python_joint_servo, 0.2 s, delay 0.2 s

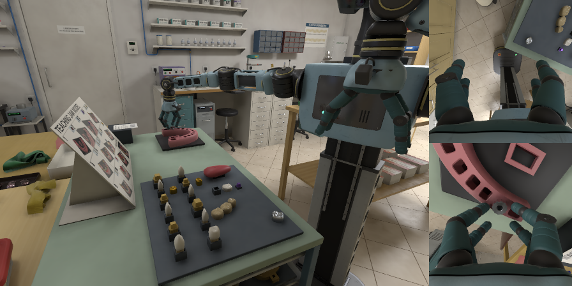R joints 67 91 -78 37 -83 80 124, 247 -789 65, 0 -7 -100, 100 2 0, 34, tips 19 -25 131, 19 25 131, -19 25 131, -19 -25 131. L joints 98 34 -66 106 -74 115 -13, 398 105 280, 0 0 -100, 0 -100 0, 112, tips 19 66 131, 19 -66 131, -19 -66 131, -19 66 131. Torso joints 711. Base. Camera 868 197 418, -64 -67 -37, -72 69 0
right.servo_j([1.161, 1.589, -1.358, 0.644, -1.449, 1.405, 2.173])
right.gripper.move(0.034)
right.move_thumb(0.019, -0.025, 0.131)
right.move_index(0.019, 0.025, 0.131)
right.move_middle(-0.019, 0.025, 0.131)
right.move_ring(-0.019, -0.025, 0.131)
left.servo_j([1.713, 0.589, -1.153, 1.848, -1.299, 2.008, -0.226])
left.gripper.move(0.112)
left.move_thumb(0.019, 0.066, 0.131)
left.move_index(0.019, -0.066, 0.131)
left.move_middle(-0.019, -0.066, 0.131)
left.move_ring(-0.019, 0.066, 0.131)
torso.move(0.711)
base.move(0.000, 0.000, 0.000)

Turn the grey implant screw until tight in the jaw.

right.servo_j([1.128, 1.599, -1.326, 0.667, -1.380, 1.394, 1.185])
right.move_thumb(0.019, -0.026, 0.131)
right.move_ring(-0.019, -0.024, 0.131)
